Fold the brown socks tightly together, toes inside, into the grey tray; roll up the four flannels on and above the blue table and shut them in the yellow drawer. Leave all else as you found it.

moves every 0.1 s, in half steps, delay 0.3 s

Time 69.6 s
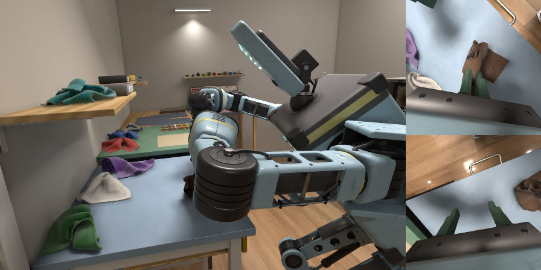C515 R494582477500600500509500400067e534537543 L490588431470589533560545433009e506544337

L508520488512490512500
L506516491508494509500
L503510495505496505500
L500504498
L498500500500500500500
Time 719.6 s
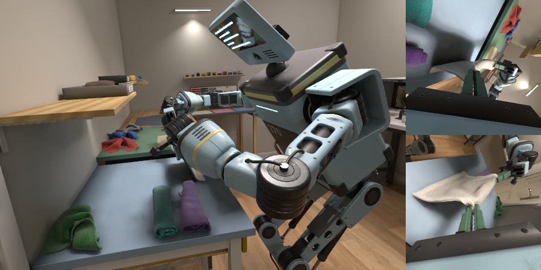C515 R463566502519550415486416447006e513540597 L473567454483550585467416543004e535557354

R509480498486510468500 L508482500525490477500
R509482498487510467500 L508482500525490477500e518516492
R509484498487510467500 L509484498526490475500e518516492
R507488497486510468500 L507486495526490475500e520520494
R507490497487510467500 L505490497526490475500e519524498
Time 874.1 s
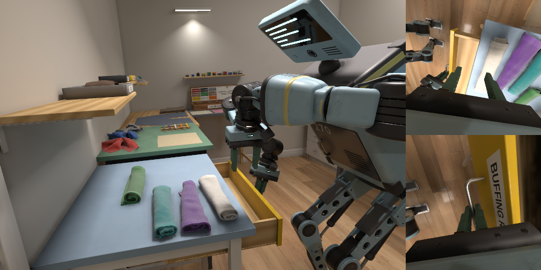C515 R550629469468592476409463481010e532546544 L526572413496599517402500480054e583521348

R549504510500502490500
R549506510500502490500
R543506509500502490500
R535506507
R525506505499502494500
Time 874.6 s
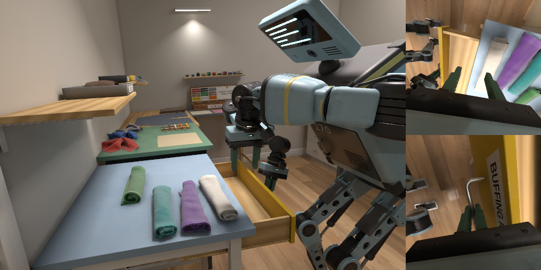C515 R561629471473594478407469480010e533550543 L526572413496599516402500480054e583521348

hold
hold
R508506502
hold
R510506502
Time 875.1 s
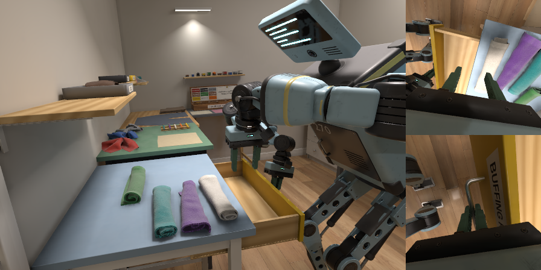C515 R567629473477595478406472480010e533552542 L526572413496599516402500480054e583521348

R514504503
R516504503499502496500
R518504504
R520504504
R520504504499502494500
R520504504
R520504504
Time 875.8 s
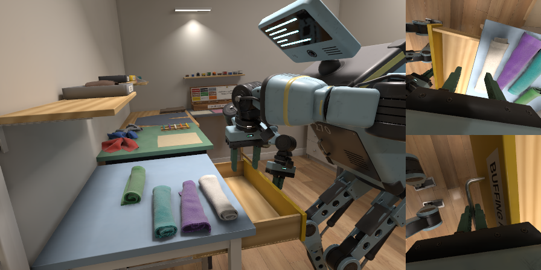C515 R569629473477595478406473480010e533553542 L526572413496599516402500480054e583521348

R520504504
R520504504
R520504504499502494500
R520504504e501502496
R520504504e501504496
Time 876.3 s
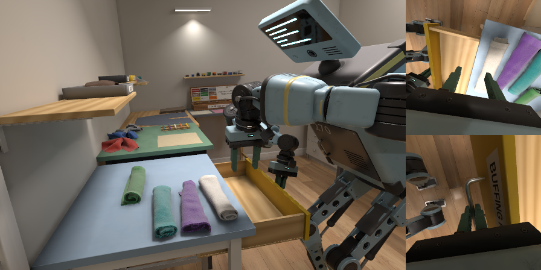C515 R572628474478595478406474480010e534555541 L526572413496599516402500480054e583521348

R520504504
R520504504
R520504504501502494500
R520504504
R518504504
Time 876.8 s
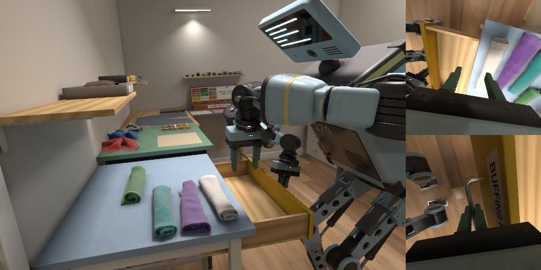C515 R575628474479595478405475480010e534555540 L526572413496599516402500480054e583521348

R520504504499502496500
R520504504
R520504504
R520504504499502494500
R520504504
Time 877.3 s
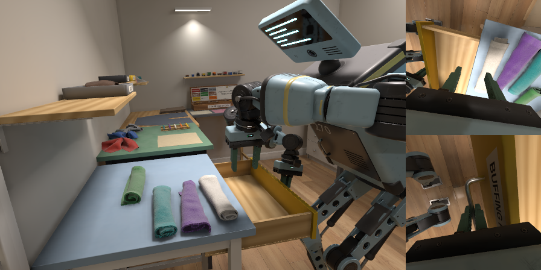C515 R578628475481596479405476480010e534557539 L526572413496599516402500480054e583521348

R520502504
R520502504
R520502504499502496500
R518502504
R518502504499502496500
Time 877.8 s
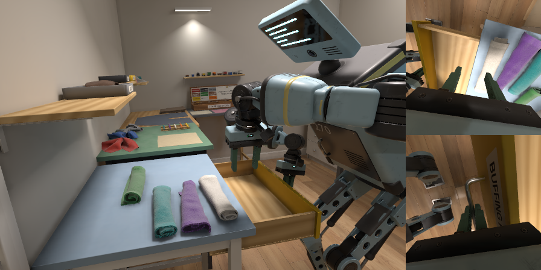C515 R581628476482596479405478480010e535559538 L526572413496599516402500480054e583521348

R520502504
R520502504499502494500
R520502504
R520502504
R520502504e502506492
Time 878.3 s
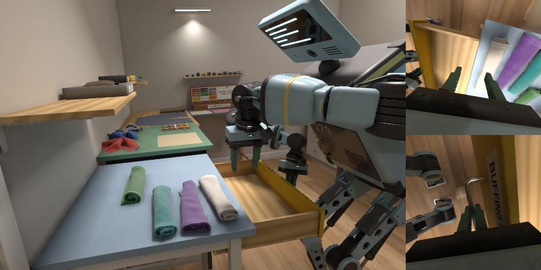C515 R584628476483596479404479480010e536561537 L526572413496599516402500480054e583521348

R520502504499502496500e501506494
R520502504
R520502504
R518502504501502494500
R514502503
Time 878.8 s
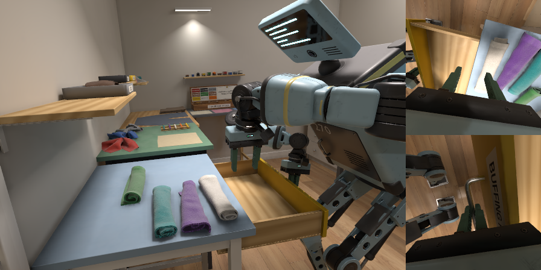C515 R588628477484597479404480480010e536562535 L526572413496599516402500480054e582521348

hold
R508502502498502498500
hold
hold
R500500500500500500500
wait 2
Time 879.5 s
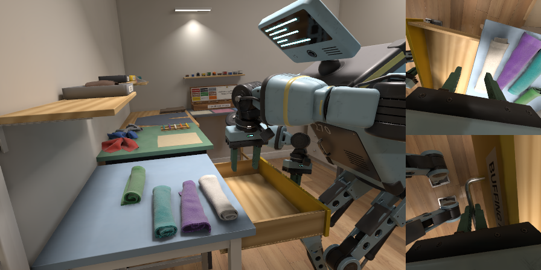C515 R590628477485597480404481479010e536563534 L526572413496599516402500480054e583521348

hold
R500500500500500500507
hold
R500500500500502500510
R500500500500502500507
R502500500502500498503
R506496501505502495500
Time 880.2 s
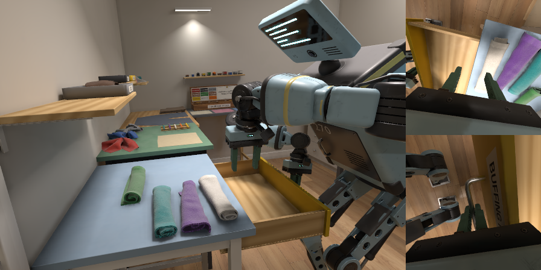C515 R589628477485597480404481479017e536563534 L526572413496599516402500480054e583521348

R506488499510504492506
R507476497517504489500
R505464495520502490500
R504458493520502490500
R504458493520502490500
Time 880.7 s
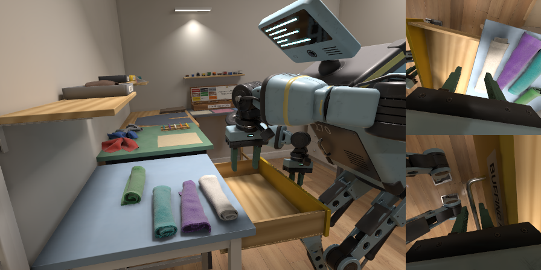C515 R591627477489598486403487481026e536563533 L526572413496599516402500480054e582521348

R504460493520500490500
R502460490518500491503e495468466
R500458490518500491500
R500460490518500491500
R502470492514500493500
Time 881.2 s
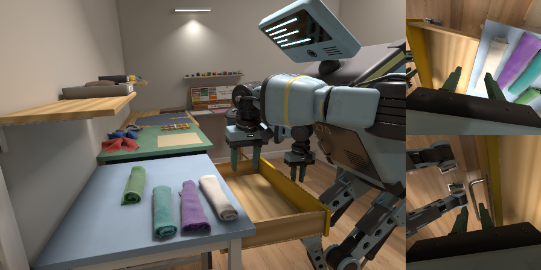C515 R592615475499600505402500480027e534556525 L526572413496599516402500480054e582521348

R501482494509500496500
R500492498
hold
hold
hold
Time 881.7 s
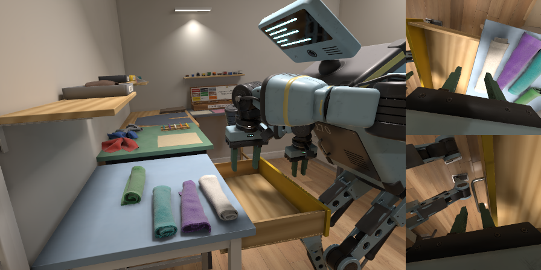C515 R592607473505598518402508481029e534550518 L526572413496599516402500480054e582521348

hold
hold
R500502498
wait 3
R489490496500500500503
R476478487498500498507
R461466480496500497500
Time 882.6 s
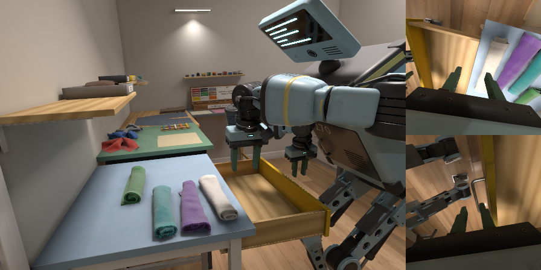C515 R592607473505598517402508481029e534550517 L526572413496599516402500480054e583521348

R450458476496498497505 L498500500500500500503
R442458472496498497500
R439464471495500497505
R436468473493500496500 L498504500
R434472472490500498505 L495506497502500498503
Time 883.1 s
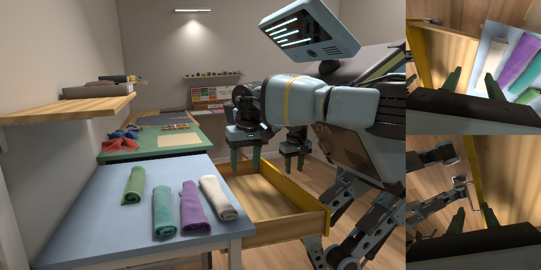C515 R582599468506599515403510480041e532543522 L526572413496599516402500480057e582521348

R432474472490502500500 L493508494
R432478474492502500505 L491508492
R432480474492500500500 L491510492502500500500
R430482473490500500505 L489510494502500498504
R430484472490502500500 L487510491
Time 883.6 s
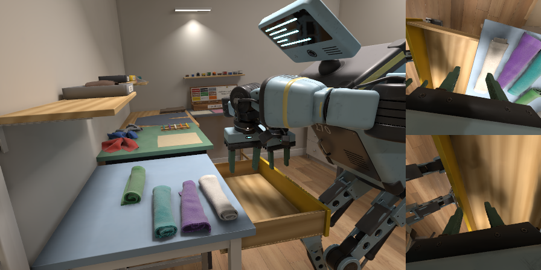C515 R566592461509599508403510480051e531540528 L525573412497598518402501480060e582522348

R428486473490502500504 L487512491500500500503
R428488473492500500500 L487514491502500498500
R428490471494500501505 L485514493
R430492472 L483514492503500496500
R430494472496500501504 L481516492501500496505
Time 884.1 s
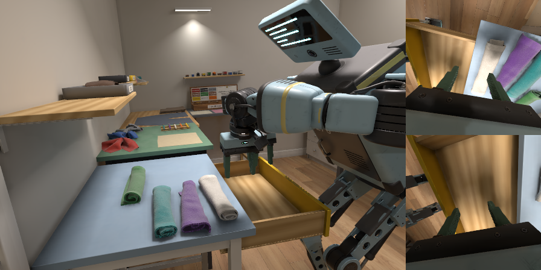C515 R545587453509600499402509480065e530538530 L522576409498598519402502480067e582525349

R428494471494500501500 L480516490
R428494473494502501505 L478518489502500498500
R428496473496502501500 L477520491503500496500
R430500473496500501500 L477524491501500496503
R430510473 L477528491
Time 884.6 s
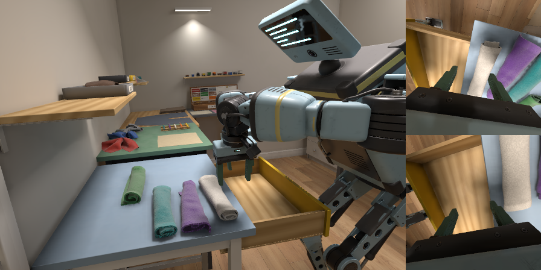C515 R527585446509599495403508479074e531537526 L518580407501598520402505480072e580527350

R433520478 L479530494
R448524483 L485526495
R466522489 L489518496
R483512494 L495510497
R494504499
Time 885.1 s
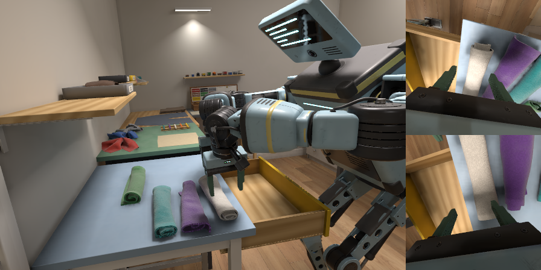C515 R508587439509599492402507480079e532536515 L511587405503598521402507480075e576531354

hold
hold
R498506502 L500504502e500494500
R496512501 L499510504
R493518503 L497518505502500500500
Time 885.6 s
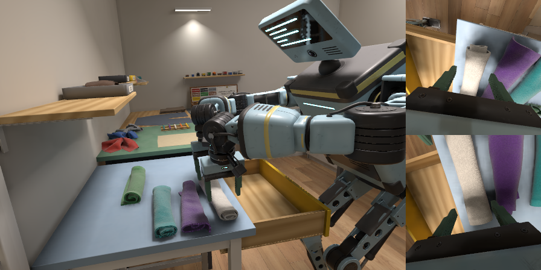C515 R503590437509599492402507480079e533537511 L510589405503598521402507480075e576532355

R494522501 L497524505
R496526501 L499528504
R498528500 L500528502
R498528500 L500526500
R500526500 L500526500
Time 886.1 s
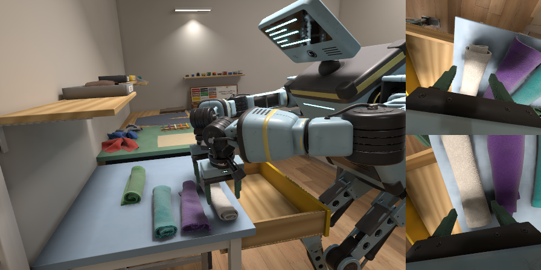C515 R502593438509599492402507480079e533539511 L510593405503597522402507480075e575533355

R500520502 L500522500
R500516502 L500516500
hold
L500502500
hold
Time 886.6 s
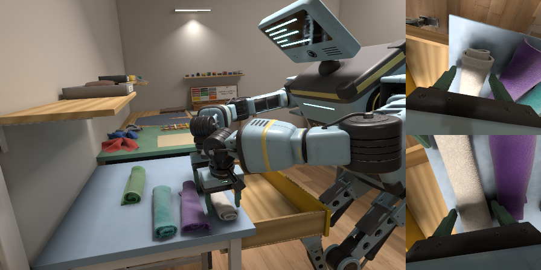C515 R502601438509599492402507480079e534543511 L510600406502597522402507480075e575537356

hold
R500500500498500500497 L500500500500498500497
hold
L500500500500500500500
R500500498500500500494 L500500500500502500494
hold
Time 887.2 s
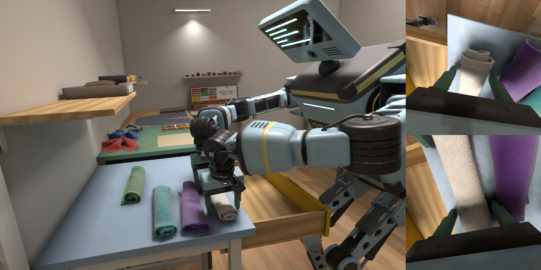C515 R502601438509599491402507480076e534543511 L510601406502597522402507479075e575537356

hold
R500502500500500500494 L500502500500498500494
hold
L500500500500500500500
L500500500
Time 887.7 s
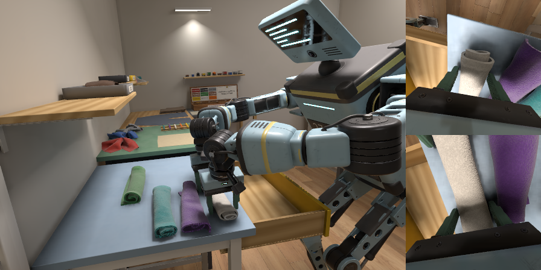C515 R502601438509599491402507480064e534543511 L510601406502597522402507480060e575538356

hold
R500500502500500500490 L500500500500500500494
R500500500500500500490
R500500500500500500504
hold
R500500500500500500490 L500500500500500500491
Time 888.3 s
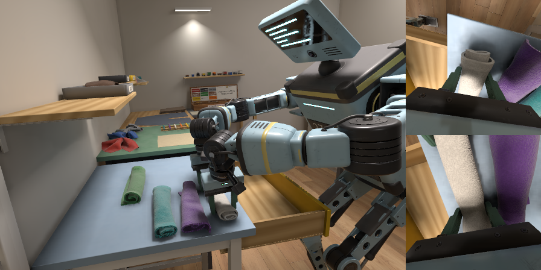C515 R502601438509599491402507480054e534544511 L510601406502597522402507479054e575538356

R500500500500502500490
R500500500500502500490 L500502500500500500504
R500500500500500500503
R500500500500500500496 L500500500500500500490
L500500500500500500490
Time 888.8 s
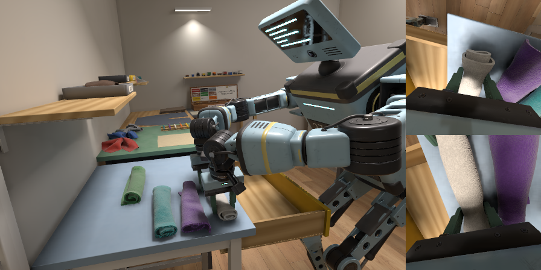C515 R502601438509599491402507480048e534544511 L510601406502597522402507479046e575538356

L500500500500500500497
R498502500 L500500500500500500504
R498502500500500500492 L500500500500500500492
L500500500500500500490
R500500500500500500503 L500500500500500500490
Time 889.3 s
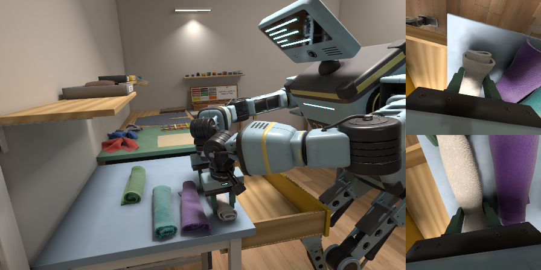C515 R502601438509599490402507480044e534544511 L510601406502597522402507479043e575538356

L500500498500500500504
R500500500500500500490 L500502498500500500497
R500500500500500500490
hold
R500500502500500500503
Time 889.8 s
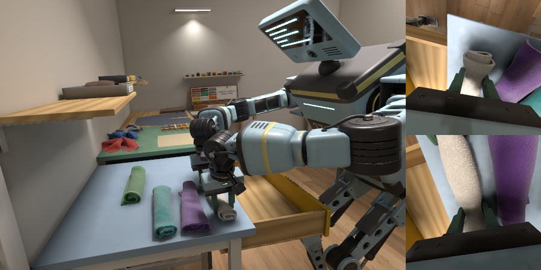C515 R501602438509599490402507480038e534544511 L510601406502597522402507479037e575538356

R500502502500500500495 L500500500500500500492
R500502500
hold
hold
R500500500500500500492 L500502500498500500494
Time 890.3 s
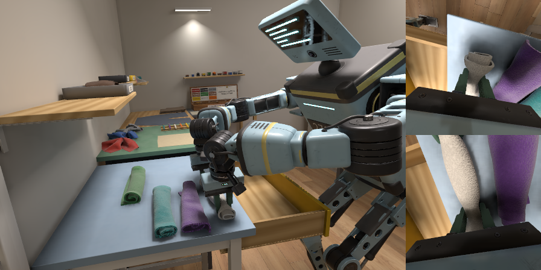C515 R502602438509599490402507480025e534544511 L510601406502597522402507480023e575538356

hold
L500502500500500500500
L500502500500500500497
R500502500500500500496
hold
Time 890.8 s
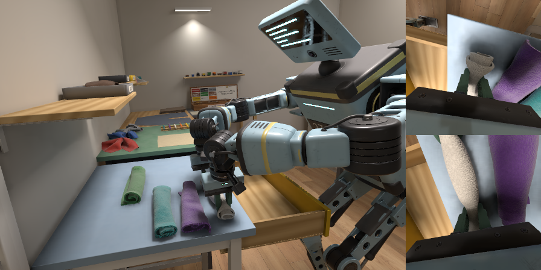C515 R502602438509599490402507480019e534544511 L510602406502598522402507479019e575538356

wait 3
R500490500 L500490500
R504478503502498502500 L500478500500500502500e503484496
R509466508501498506500 L504466503499500506500e508476489
R514460513500500510500 L508460510498500510500e511476486
R517466526498500512500 L516466524498500512500e511482486
R519476537498500512500e487482563 L519476537498500512500e510484490
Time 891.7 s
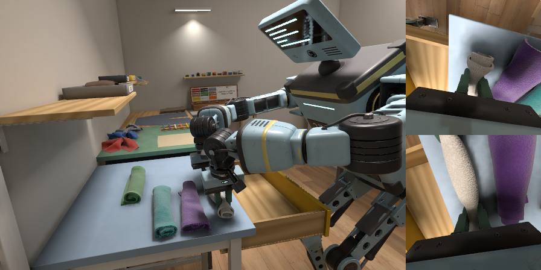C515 R502599438508599491402506480018e533542512 L510599406502598521402506480018e575536355

R519488545498500512500 L521486545498500512500
R517490546498500512500 L519490547498500512500
R519496547498500512500 L519496549498500512500
R517500546498500510500 L517500548498500510500
R517502548498500508500 L517500548500502510500
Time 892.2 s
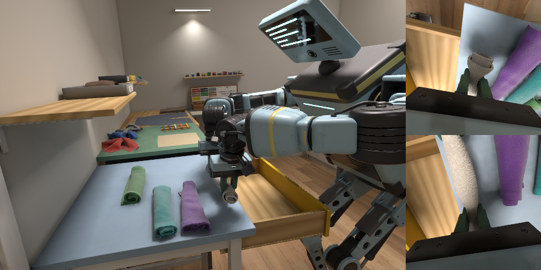C515 R507592447496599489402494480018e530538530 L514592414490598519402494480018e577531353

R516502550498500508500 L517502548498500510500
R516502550498500510496 L516504550498500510500e484494519
R514504550498500510508 L514504550498500508500e484492519
R512504549500500508500 L512502549498500508500
R512504551500500508500 L510504551498500510500
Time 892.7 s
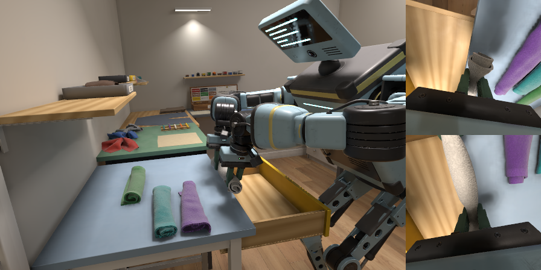C515 R511591459488598487403485480018e531538543 L519592426482597517403485480018e575531355

R510506551498500508500 L508506551498500510500
R506506552498500510500 L508506553498500510500
R504508552498500510500 L506508552498500510500
R504510550498500510500 L504510550498500510500
R502514549498500508500 L502514549498500510500
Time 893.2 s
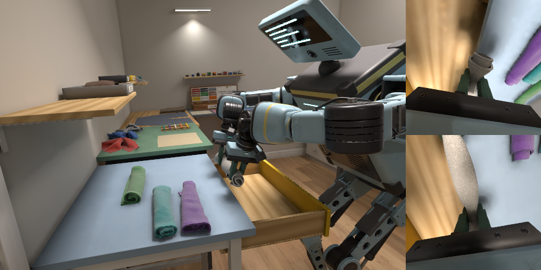C515 R515593473480597485405477480018e534538558 L522593440473595516405477480018e570530362

R502516549498500508500e527500550 L502516549498500508500e479504541
R500518549498500510500 L500518549498500508500e481508541
R501522547500500510500 L501520547498500510500e481510545
R501528545500500510500 L501526545498500510500
R499530543498500510500 L499530543500500510500
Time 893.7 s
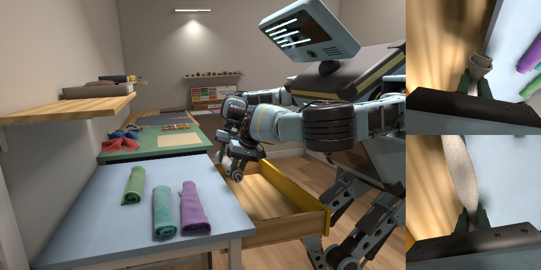C515 R516596487472594483407469481018e541540573 L523596454466593514407468481018e563532373

R497534536498500510500 L499536536498500510500
R498540530498500510500 L496540530498500510500
R495544525498500510500 L495544524498500510500
R494548521498500508500 L494548519498500508500
R492550517499500506500 L493550515498500508500
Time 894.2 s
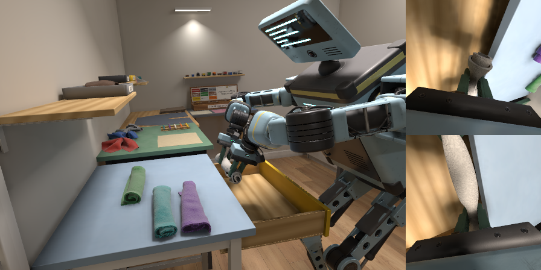C515 R515605499462591482411459481018e550544585 L523605467457589512411459481018e559539387

R491548513499500506500 L491548513e500526520
R493540507499500506500 L493540507499500504500
R495528503 L495528503499502504500
R498514502500500502500 L498514500
L500504500500500502500
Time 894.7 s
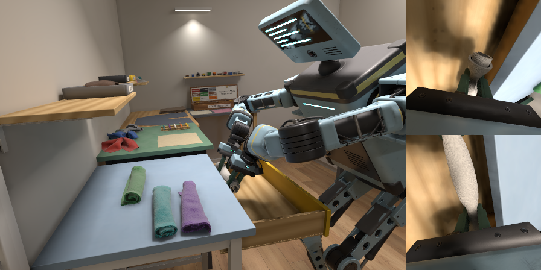C515 R513618504456588481414453482018e554550588 L521618471451586511413453482017e558547393

R500500500
hold
hold
hold
hold
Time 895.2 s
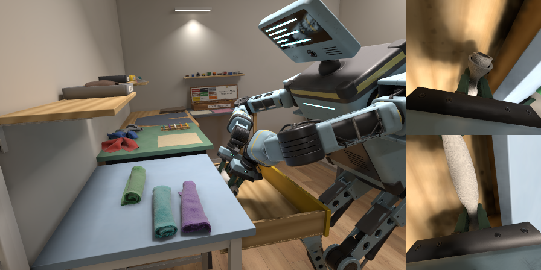C515 R513620504455587480414452482018e554551588 L521621472449586511414452482017e559548393

R498498500
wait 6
R500502500 L500502500
R500504500 L498504500
R500508500 L498508500
R500510502500500502500e498496500 L500510502
R500510502e500500500 L500510502500500502500
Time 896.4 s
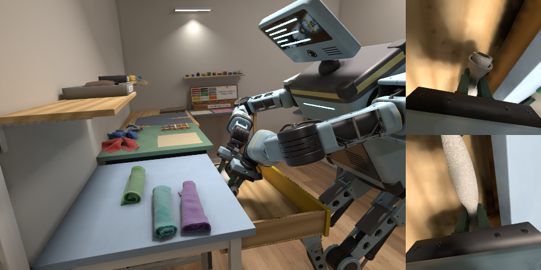C515 R513620504455587480414452482018e554551588 L520621472450586511414452482017e559548393

R500510502500500502500e502504500 L498508502
R502512502 L498510502
R500510502500500502500 L500512502500500502500
R502512500 L502512502
R504512501 L502510500
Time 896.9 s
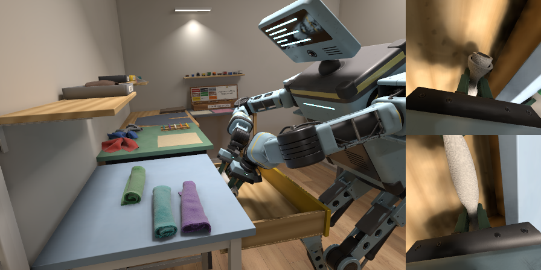C515 R513623504454587480415451482018e554551587 L520623472449585511415451482017e559550394

R504510503 L502508500
R504510503500500502500 L504508503
R505508503 L505508503
R508506502 L508508502
R510506502 L510506500
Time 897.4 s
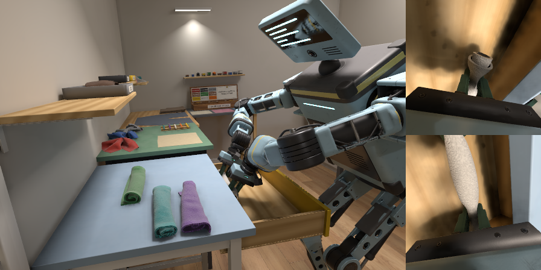C515 R513626505454586480415450482018e554553587 L520626472448585511415450482017e559552395

R510506502 L510506502
R510504502 L510504502
R510504502 L510504502
R510504502 L510504502
R510504502 L510504502
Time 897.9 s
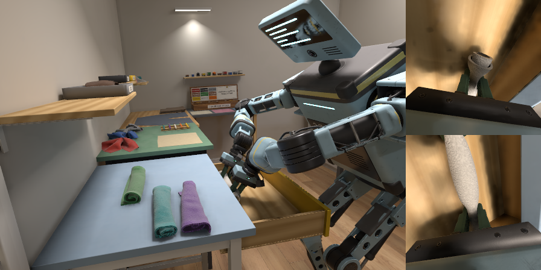C515 R516628505453586480415450482018e555554588 L523628473448585511415450483017e560554395

R510504502 L510504502
R510504502 L510504502
R512502502 L512504502
R512502502 L514504503500500500500e499498504
R496500499 L498502500
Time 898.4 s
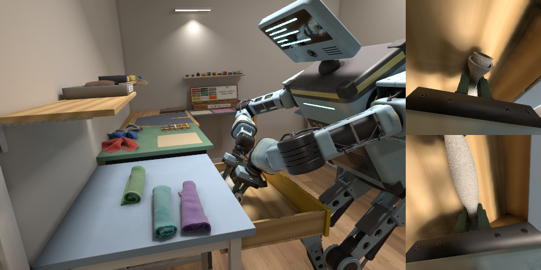C515 R518629506453586480415450482018e556555589 L525629473448585511415450482017e560555396

hold
hold
hold
hold
hold
